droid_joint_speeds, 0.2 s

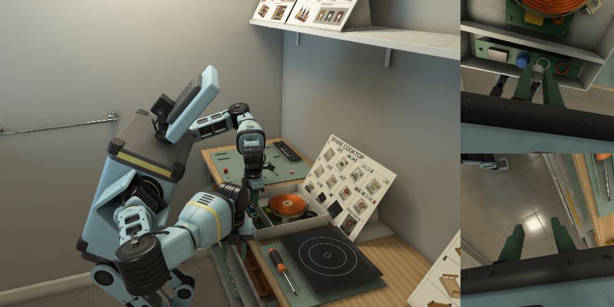R joints 150 73 -113 134 -76 90 -33, 352 -310 151, -1 1 -100, 100 5 -1, 44. L joints 131 24 -103 112 99 -79 105, 422 61 99, 0 0 -100, 32 -95 0, 18. Torso joints 409. Base. Camera 395 -1115 855, -5 91 -42, 100 3 -4

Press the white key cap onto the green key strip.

[0.00, 0.00, 0.00, 0.00, 0.00, 0.00, 0.00, 0.60, -0.12, -0.18, -0.04, -0.15, -0.11, 0.07, 0.04, 1.00, 0.000, 0.000, 0.000, 0.00]
